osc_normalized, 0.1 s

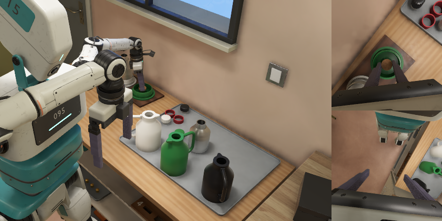R 371 -34 435, 0 0 -100, 0 100 0, 128. L -40 811 60, 15 9 -99, 50 -87 0, 40. Base. Camera 826 -650 1107, -36 73 -58, 88 47 5

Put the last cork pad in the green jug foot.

[0.000, 0.000, 0.000, 0.000, 0.000, 0.000, -1.00, -0.001, 0.001, -0.031, 0.000, 0.000, 0.000, 0.47, 0.000, 0.000, 0.000]
